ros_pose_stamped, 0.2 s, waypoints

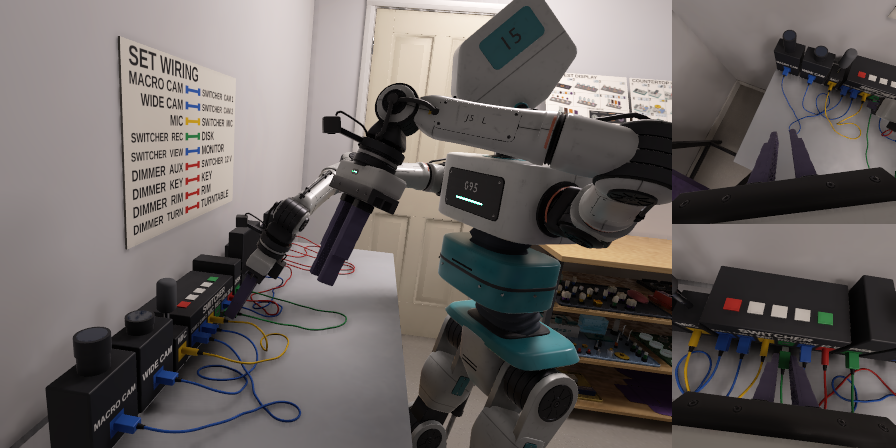R 673 -66 50, 42 -18 -89, -41 -91 0, 19. L 571 255 260, 37 4 -93, 10 -99 0, 21. Base. Camera 742 784 468, -32 -92 -23, -95 30 9
right_pose: {position: {x: 0.6732, y: -0.0662, z: 0.0498}, orientation: {x: 0.951, y: -0.203, z: 0.229, w: 0.048}}
right_gripper: {position: 0.0188}
left_pose: {position: {x: 0.5715, y: 0.2548, z: 0.2601}, orientation: {x: -0.980, y: -0.050, z: -0.192, w: 0.010}}
left_gripper: {position: 0.0212}
base: {forward: 0.0000, left: 0.0000, turn_left: 0.000}

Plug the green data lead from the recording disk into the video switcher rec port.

right_pose: {position: {x: 0.6794, y: -0.0691, z: 0.0498}, orientation: {x: 0.951, y: -0.202, z: 0.229, w: 0.047}}
right_gripper: {position: 0.0000}
left_pose: {position: {x: 0.5716, y: 0.2547, z: 0.2607}, orientation: {x: -0.980, y: -0.050, z: -0.192, w: 0.010}}
base: {forward: -0.0001, left: 0.0000, turn_left: 0.000}
